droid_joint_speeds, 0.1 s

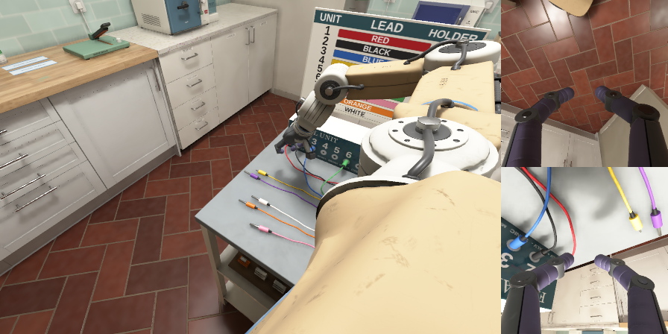R joints 78 99 -95 108 -52 -22 41, 305 -629 92, 36 -28 -89, 60 80 0, 24, tips 0 -21 146, 0 20 146. L joints 126 42 -121 130 -71 11 114, 325 294 188, 8 5 -100, -51 86 0, 25, tips 0 21 146, 0 -20 147. Torso joints 536. Base. Head -55 44. Camera 65 -69 589, 41 -59 -70, -82 -57 0

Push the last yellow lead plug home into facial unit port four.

[-0.08, -0.03, -0.03, 0.04, 0.27, 0.19, -0.63, 0.81, 0.000, 0.000, 0.000, 0.000, 0.000, 0.000, 0.00, 0.00, 0.00, 0.00, 0.00, 0.00, 0.00, 0.80, 0.000, 0.000, 0.000, 0.000, 0.000, 0.000, 0.000, 0.000, 0.000, 0.00, 0.00, 0.00]
